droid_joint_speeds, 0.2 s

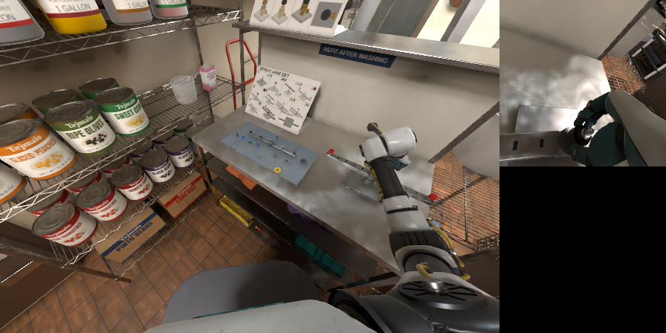R joints 20 44 82 9 -89 69, 450 -611 994, 5 2 -100, 22 -97 -1, 23, tips 14 27 124, 24 65 126, 6 66 125, -10 43 56, -22 41 51. Torso joints 425. Base. Camera 70 -16 1525, 65 -8 -75, -13 -99 0

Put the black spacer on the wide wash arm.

[-0.04, -0.04, -0.06, -0.04, 0.10, 0.02, 0.92, 0.000, 0.000, 0.000, 0.000, 0.000, 0.000, 0.000, 0.000, 0.000, 0.000, 0.000, 0.000, 0.000, 0.000, 0.000, 0.000, 0.000, 0.000, 0.00]
